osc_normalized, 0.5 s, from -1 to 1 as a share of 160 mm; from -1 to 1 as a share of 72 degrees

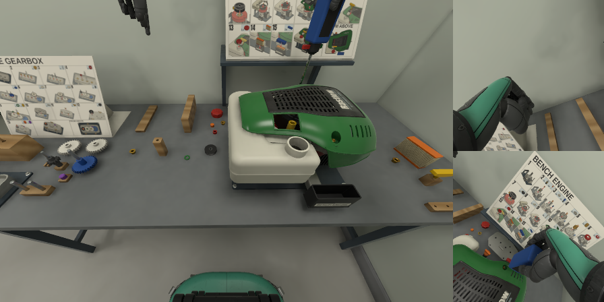R 637 -212 418, 0 1 -100, 98 21 0, 35, tips 15 20 124, 20 70 126, 3 71 125, -13 71 121, -28 66 109. L 779 250 341, 18 12 -98, -96 -22 -20, 0, tips 21 -44 80, 17 -48 125, 6 -43 74, -10 -40 66, -22 -39 60. Base. Head 0 35. Camera 185 0 446, 66 0 -75, 0 -100 0

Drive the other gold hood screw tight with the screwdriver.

[0.010, -0.008, -0.053, 0.000, 0.000, 0.000, 0.58, -0.006, 0.000, -0.005, 0.000, 0.000, 0.000, 0.007, 0.004, 0.001, 0.001, 0.005, 0.008, 0.000, 0.000, 0.000, 0.000, 0.000, 0.000, 0.000, 0.000, 0.000, 1.00, 0.000, 0.000, 0.000, 0.000, 0.000, 0.000, 0.000, 0.000, 0.000, 0.000, 0.000, 0.000, 0.000, 0.000, 0.000, 0.000, 0.000, 0.000, 0.000, 0.000]
